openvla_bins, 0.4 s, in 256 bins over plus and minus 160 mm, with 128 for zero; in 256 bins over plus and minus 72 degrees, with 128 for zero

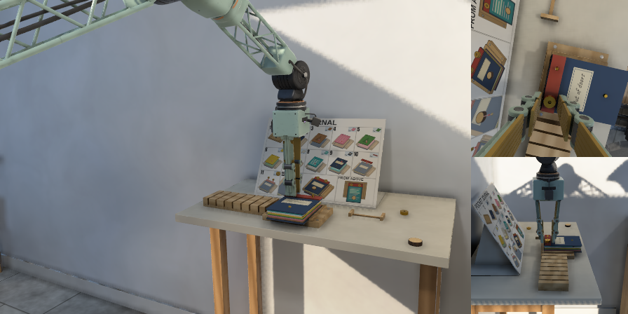R 178 91 1263, 5 98 19, -44 19 -88, 33. Base. Camera 423, -4 -98 -19

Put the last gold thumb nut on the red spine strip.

160 111 115 128 117 117 61 128 128 128
